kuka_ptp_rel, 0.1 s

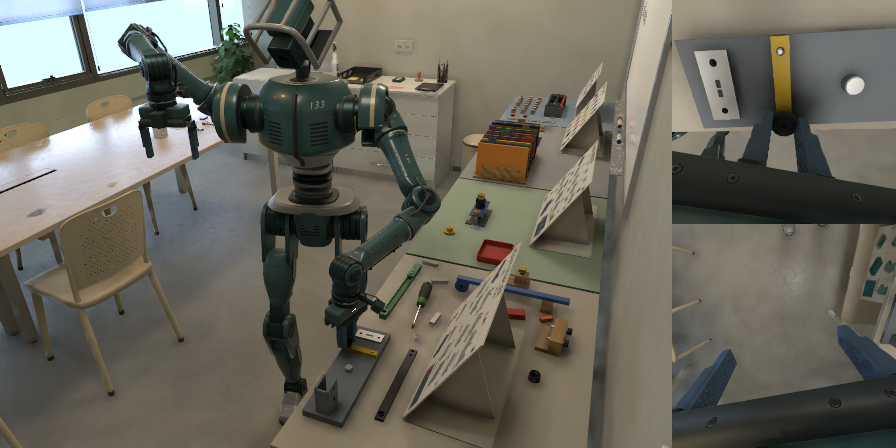R joints -20 138 36 107 -45 84 -142, 389 -253 485, 0 0 -100, 0 100 0, 110. L joints 50 28 -66 70 -123 81 97, 515 195 48, -1 -1 -100, 86 -50 0, 24. Torso joints 496. Base. Camera 1547 382 925, -87 -17 -46, -18 98 -3

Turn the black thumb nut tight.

L: PTP_REL {A1 1.09, A2 0.04, A3 -1.70, A4 -0.59, A5 1.49, A6 -0.45, A7 -12.34}
L: GRIP(15.4)
